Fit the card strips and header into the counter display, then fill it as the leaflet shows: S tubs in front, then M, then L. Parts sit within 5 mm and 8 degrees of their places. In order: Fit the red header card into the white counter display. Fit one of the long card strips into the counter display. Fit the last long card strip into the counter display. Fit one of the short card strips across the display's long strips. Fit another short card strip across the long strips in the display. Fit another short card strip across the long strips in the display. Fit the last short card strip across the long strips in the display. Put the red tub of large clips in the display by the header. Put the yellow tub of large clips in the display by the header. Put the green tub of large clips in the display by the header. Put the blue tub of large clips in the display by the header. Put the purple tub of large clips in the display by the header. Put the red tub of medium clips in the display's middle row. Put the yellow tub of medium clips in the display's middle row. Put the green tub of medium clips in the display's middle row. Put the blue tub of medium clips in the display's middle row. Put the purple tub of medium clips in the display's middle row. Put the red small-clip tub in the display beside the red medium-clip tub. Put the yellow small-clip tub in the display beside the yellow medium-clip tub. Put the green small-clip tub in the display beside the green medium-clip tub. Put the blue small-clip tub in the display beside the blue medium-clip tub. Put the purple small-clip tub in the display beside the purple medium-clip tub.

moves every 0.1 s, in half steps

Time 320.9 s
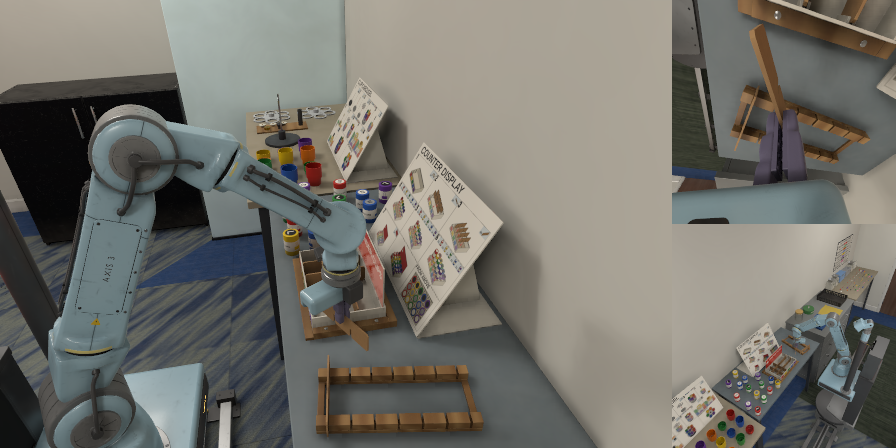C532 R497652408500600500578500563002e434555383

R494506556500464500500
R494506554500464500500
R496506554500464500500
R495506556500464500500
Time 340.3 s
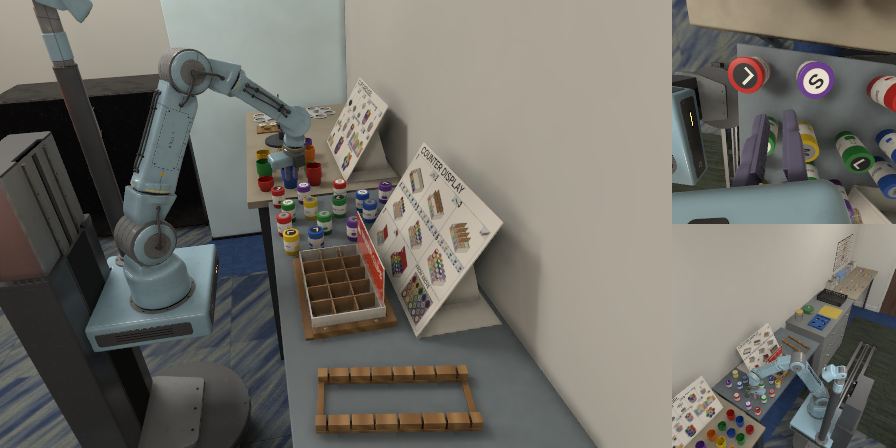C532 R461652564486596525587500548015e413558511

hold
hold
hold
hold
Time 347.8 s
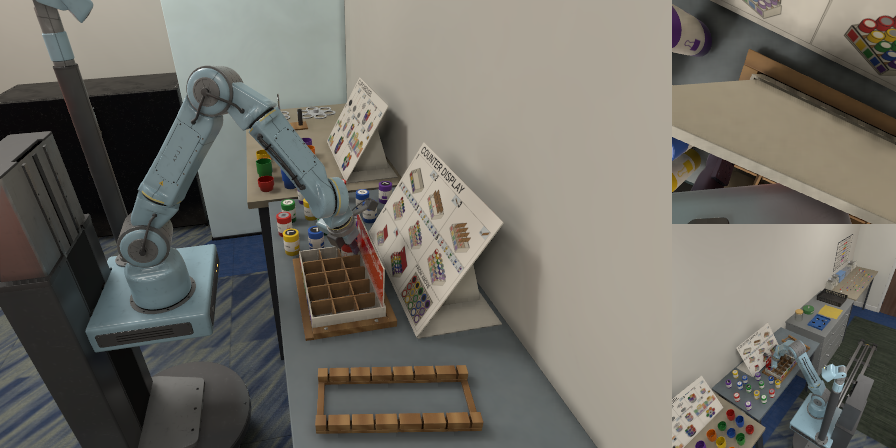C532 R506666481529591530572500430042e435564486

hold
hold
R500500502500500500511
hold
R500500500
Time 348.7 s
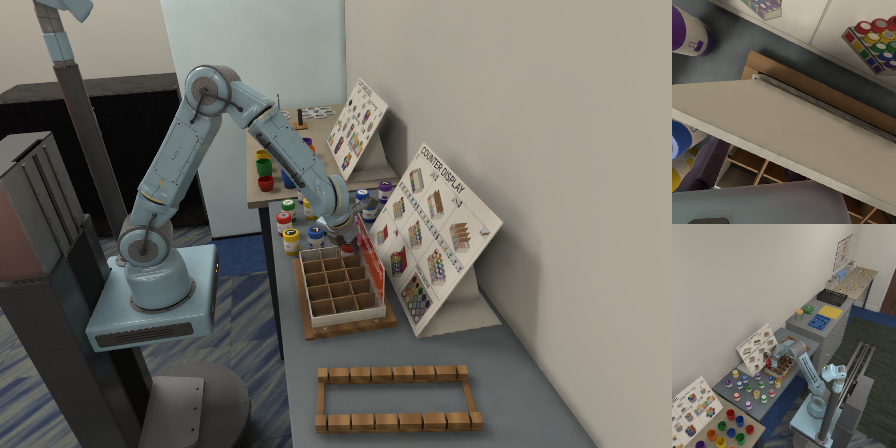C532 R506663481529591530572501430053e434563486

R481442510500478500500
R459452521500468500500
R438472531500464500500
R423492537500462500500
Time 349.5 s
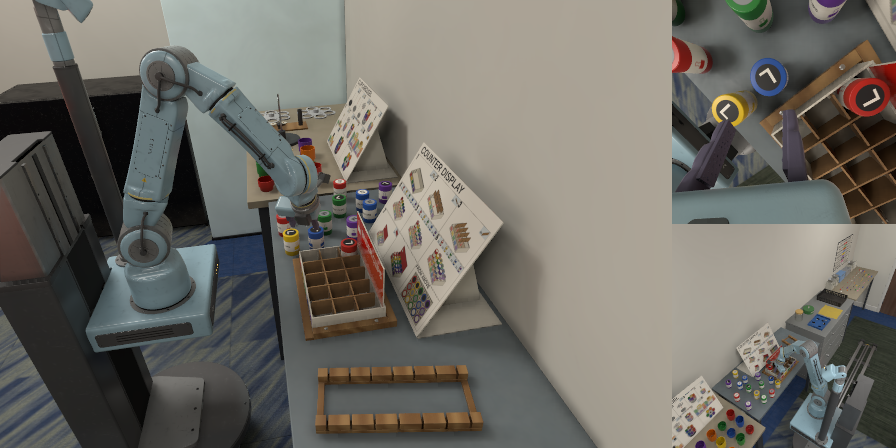C532 R478654494512591541596500473053e414552483

R436522533500474500500
R460516517500484500500
R483508508
hold
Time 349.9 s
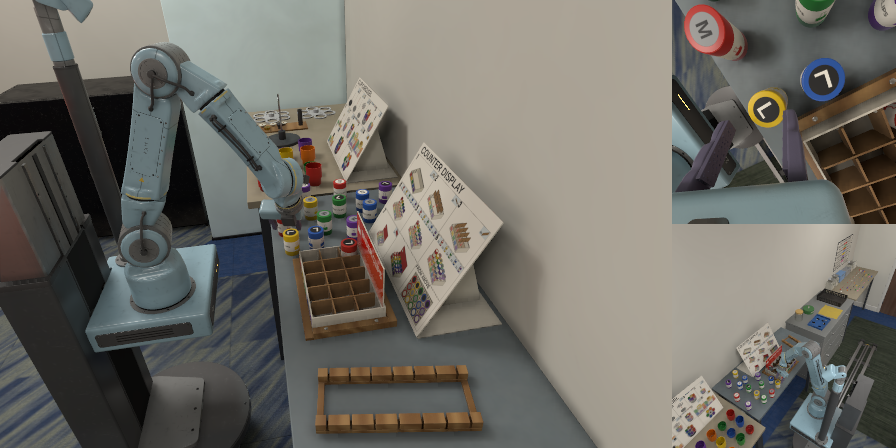C532 R469658499507591542599499485053e410551483

R500500500
hold
R502508500
R508524503
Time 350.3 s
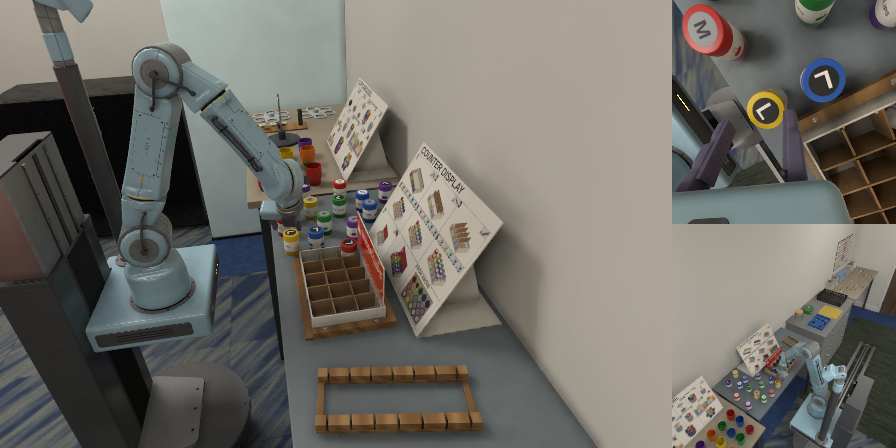C532 R469659499506591542599500485053e411552483

R508532503
R502532502
R498526502
R496520502
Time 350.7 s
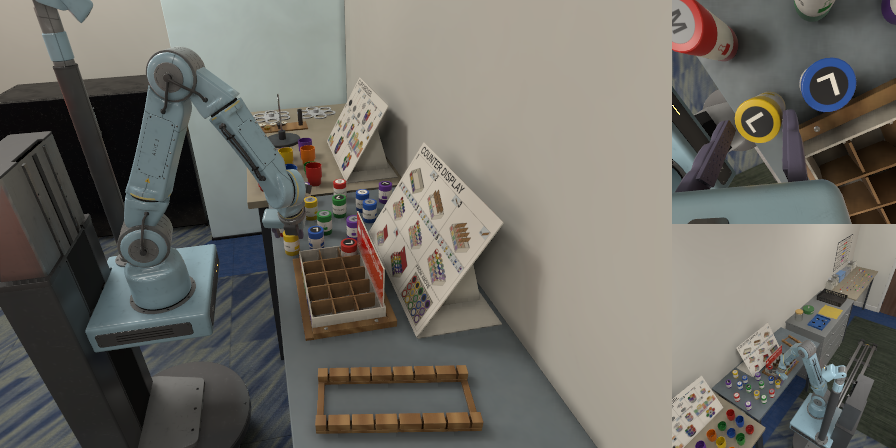C532 R470665499506591542599500485053e417554484

R496512500
hold
hold
R500500500500500502460
R500500500500500502460
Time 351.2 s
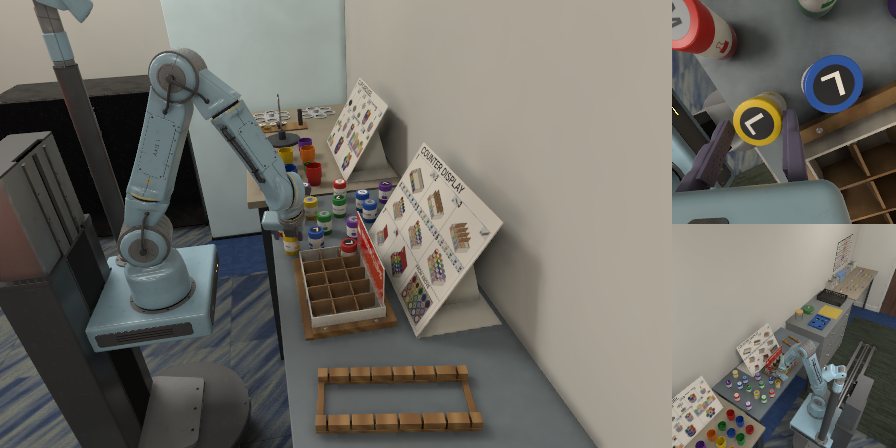C532 R469666499506591542599500485052e418554484

R500500500500500500460
R500500500500500500460
R500500500500500500490
R500500500500500500490
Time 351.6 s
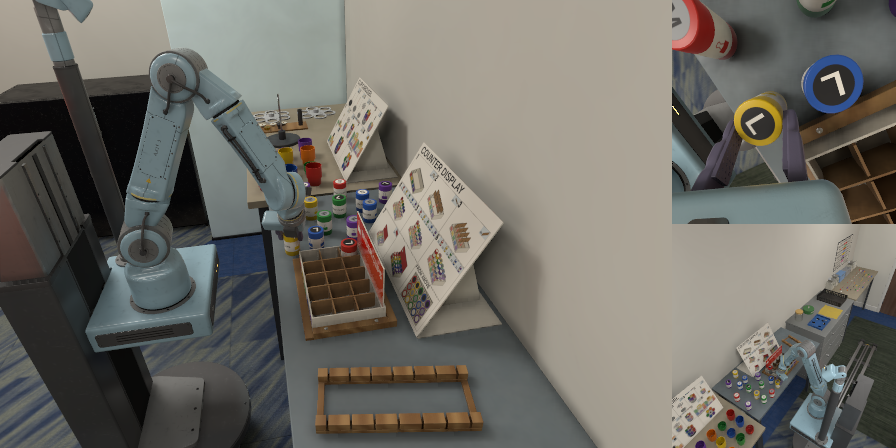C532 R469666499506591542599501485042e418554484

R500496500500500500490
R500478498500502500500
R502456496500508500500
R507432489500514500500
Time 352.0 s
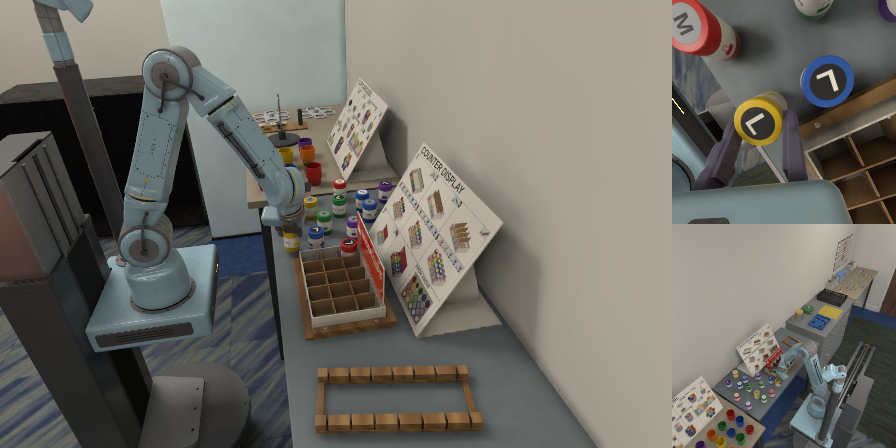C532 R469662499507591541598501483041e414553483

R518416480502520500500
R532414467502526500500
R545426459500530500500
R560450449500532500500
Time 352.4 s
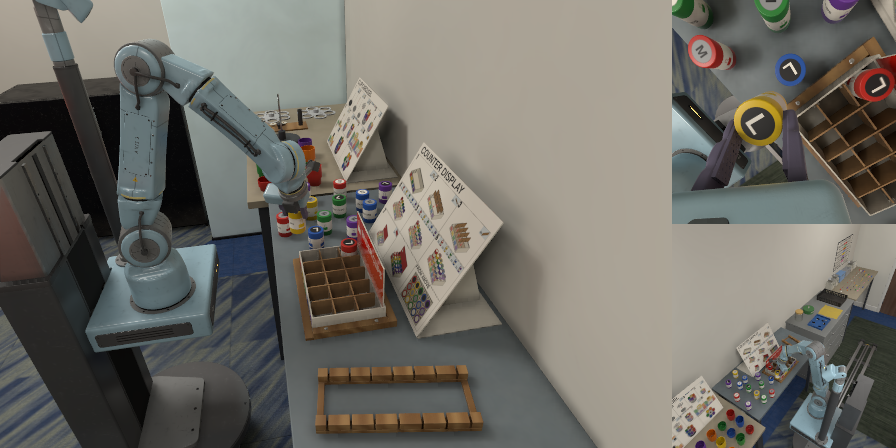C532 R476644492514591540594501465041e404549480

R571474440500534500500
R578498439500530500500
R578512437500528498500
R578520439498528498500
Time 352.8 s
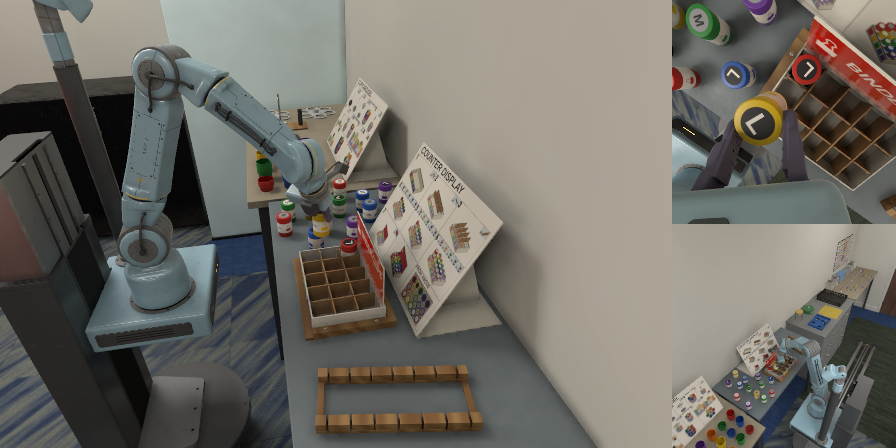C532 R490641481522591537584502446041e414553480

R573522442498526500500
R560524453500522500500
R540522466500516498500
R520512484500510498500
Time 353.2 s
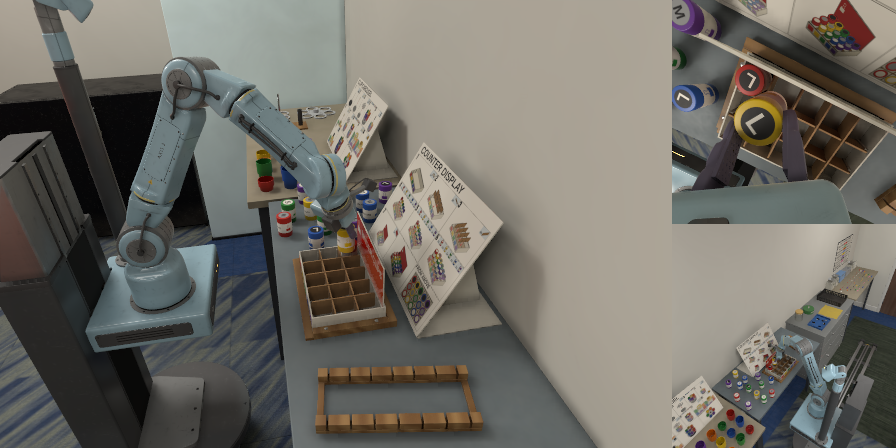C532 R505647469528591532572501431041e426558480

hold
hold
hold
R506518501
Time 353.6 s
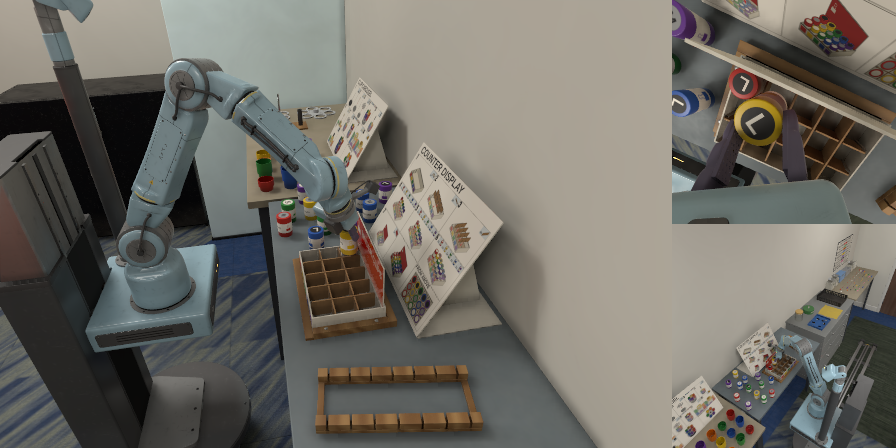C532 R506647468529590531571501430041e427558480

R512534501498498500500
R512540501
R508536503
R504536500
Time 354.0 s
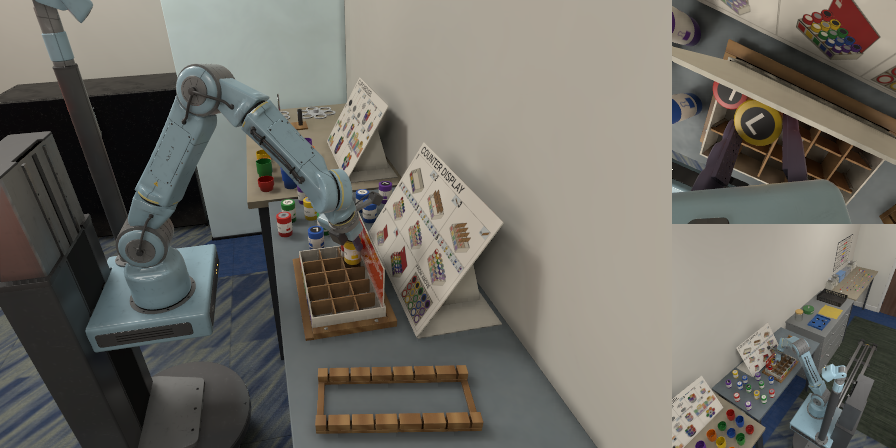C532 R508656469529591531572501430041e432561480

R500536500500500502500
R498536500
R500536500
R500528500
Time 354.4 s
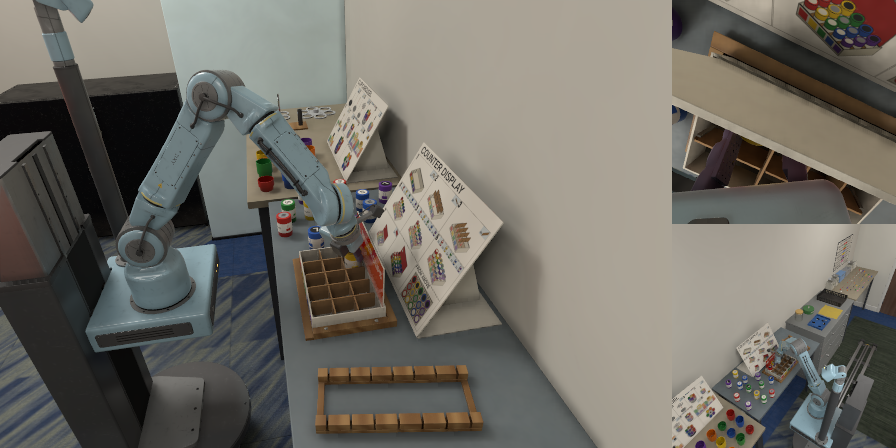C532 R508664469528591530572501430041e437564479

R500520500
hold
hold
R500500500
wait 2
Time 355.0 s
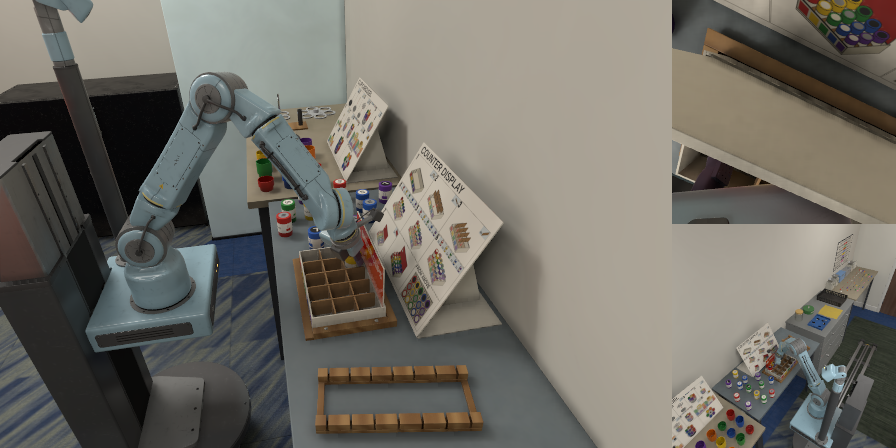C532 R508666469528591531572501430041e438565479

hold
R500500500500500500512
hold
hold
hold
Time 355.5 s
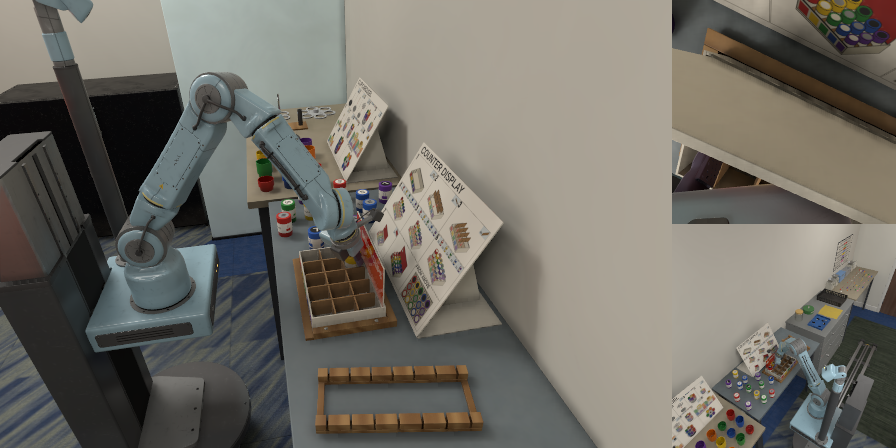C532 R508666469528591531572501430054e438565479

R500490498
R502474498
R499452506
R493430523
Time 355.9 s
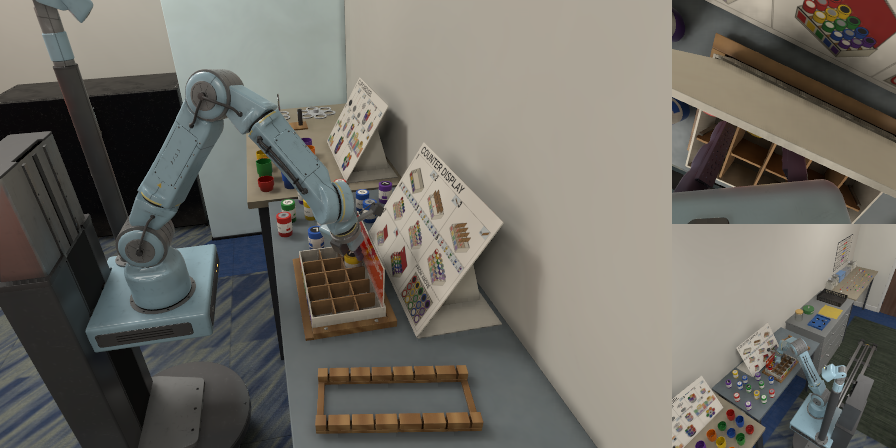C532 R509660469528591531572501430054e435563480

R482436548
R471460577
R465488591
R465502595500500498500
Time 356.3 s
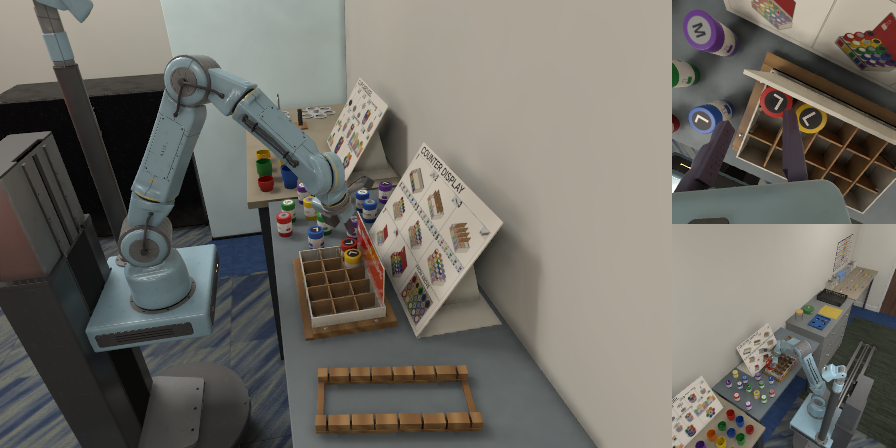C532 R503651484528591530572501430054e424557486

R467510597
R471514597
R476516602
R484516603
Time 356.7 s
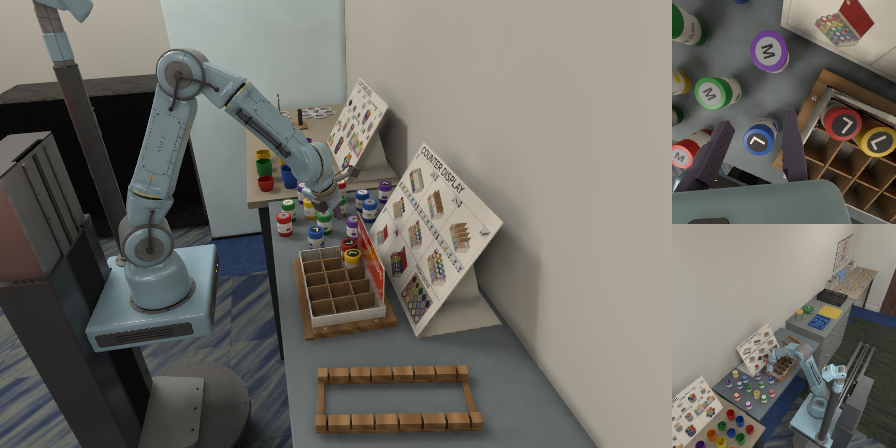C532 R497653502529591530572500430054e418555493

R494516604
R504514603
R514512600500500498500
R523510599
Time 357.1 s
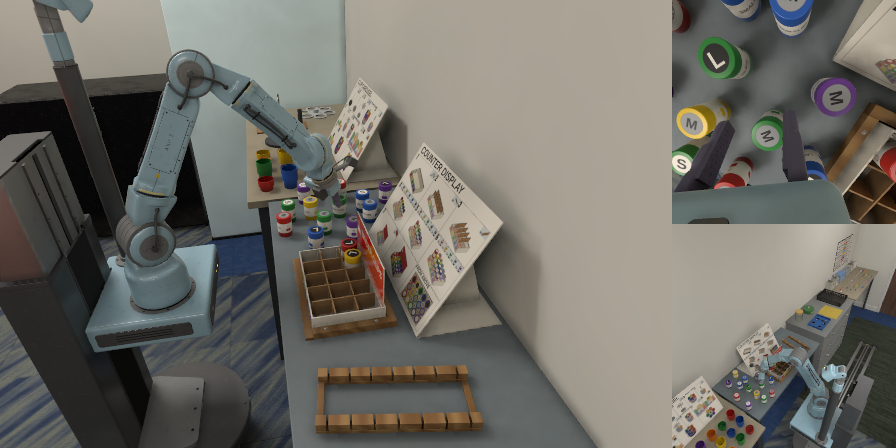C532 R496656528529591530572500430054e419558504

R526508588
R524506567
R517504542500500500500
R508502517
